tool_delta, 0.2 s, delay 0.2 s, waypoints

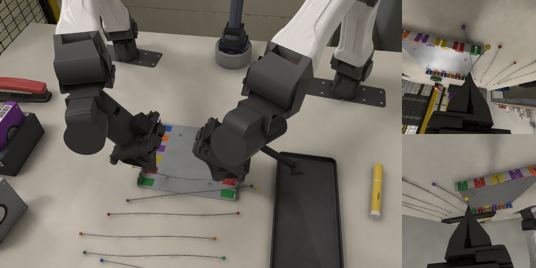R -119 552 391, 61 79 -12, 20 -1 98, 0. L 12 550 365, -59 80 12, -19 1 -98, 0. Camera 604, -3 76 65, 100 4 0

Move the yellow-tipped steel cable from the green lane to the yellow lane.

R512541507501501500500 L506454515499500500500
